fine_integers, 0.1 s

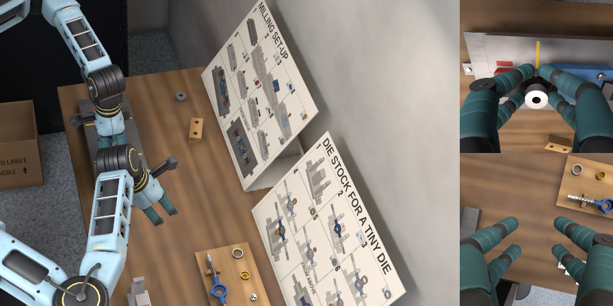R 463 -139 1036, 42 10 -90, 24 -97 0, 38, tips 19 -27 131, 19 27 131, -19 27 131, -19 -27 131. L 400 125 946, 0 0 -100, -3 100 0, 3, tips 19 10 131, 19 -10 131, -19 -20 131, -19 20 130. Base. Camera 224 -1083 2387, 24 60 -76, 96 -28 8
46318,-13912,103608,-29990,-3600,-6722,3760,1857,-2705,13116,1857,2675,13110,-1857,2663,13090,-1857,-2685,13112,40004,12463,94582,511,-31402,-7,299,1858,963,13094,1857,-956,13105,-1857,-1973,13056,-1857,2028,13041,0,0,0

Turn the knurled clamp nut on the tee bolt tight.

46317,-13932,103605,-29988,-3601,-6734,3813,1857,-2740,13049,1857,2707,13115,-1857,2738,13126,-1857,-2715,13118,40058,12659,94632,-1137,-31386,-8,290,1858,957,13094,1857,-917,13101,-1857,-299,12463,-1857,351,12449,-12,24,1
